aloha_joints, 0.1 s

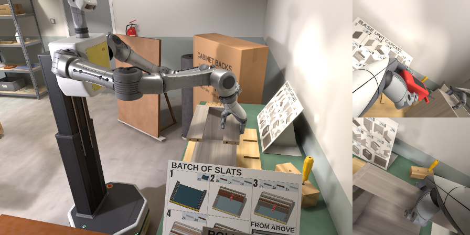R joints 78 44 -71 63 83 -71 44, 808 -243 983, -35 17 -92, 93 -7 -36, 24, tips 15 30 132, 24 75 133, 6 66 132, -11 73 130. L joints 41 31 -20 80 88 -37 40, 807 118 1008, 4 -98 -20, -100 -4 -1, 35, tips 15 -27 133, 26 -78 136, 6 -78 136, -11 -64 129. Torso joints 860. Base. Camera 798 -1183 1509, -20 87 -45, 98 21 -3
[0.708, 0.544, -0.347, 1.401, 1.534, -0.642, 0.693, 0.34, 0.015, -0.027, 0.133, 0.026, -0.078, 0.136, 0.006, -0.078, 0.136, -0.011, -0.064, 0.129, 1.362, 0.768, -1.232, 1.105, 1.455, -1.234, 0.760, 0.24, 0.015, 0.030, 0.132, 0.024, 0.075, 0.133, 0.006, 0.066, 0.132, -0.011, 0.073, 0.130, 0.860, 0.000, 0.000, 0.000]

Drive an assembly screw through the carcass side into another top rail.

[0.707, 0.545, -0.346, 1.404, 1.534, -0.642, 0.694, 0.19, 0.025, -0.077, 0.108, 0.022, -0.045, 0.124, 0.006, -0.056, 0.127, -0.011, -0.063, 0.129, 1.359, 0.781, -1.236, 1.136, 1.433, -1.219, 0.791, 0.09, 0.022, 0.076, 0.109, 0.022, 0.049, 0.125, 0.006, 0.065, 0.132, -0.011, 0.068, 0.129, 0.860, 0.000, 0.000, 0.000]
